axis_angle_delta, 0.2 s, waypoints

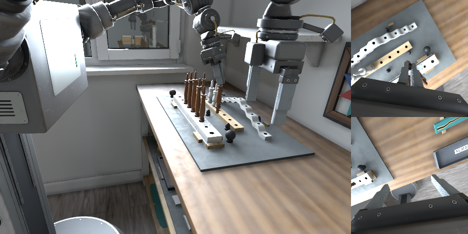R 578 -247 1035, 0 0 -100, 0 -100 0, 110. L 608 155 973, 29 -19 -94, -56 -83 -1, 8. Base. Camera 372 -642 1187, 9 91 -41, 100 -8 3

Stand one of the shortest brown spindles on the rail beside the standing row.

right position: 0.0 0.0 0.0; rotation: 0.34 -0.93 -0.11 0.1
left position: -3.5 -4.5 0.1; rotation: 0.00 0.05 -1.00 9.5; gripper: 0.0
base: 0.0 0.0 0.0
